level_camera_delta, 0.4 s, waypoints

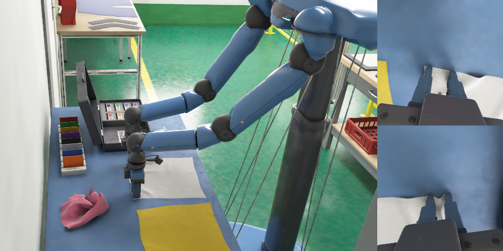R -152 1089 1550, 0 100 0, -22 0 97, 18. L -116 1089 1351, 0 100 0, -23 0 97, 28. Base. Camera 1102, 4 50 87, 100 -8 0

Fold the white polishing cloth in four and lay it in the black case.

R501502499500500499494 L500502502500500500493 B500500500
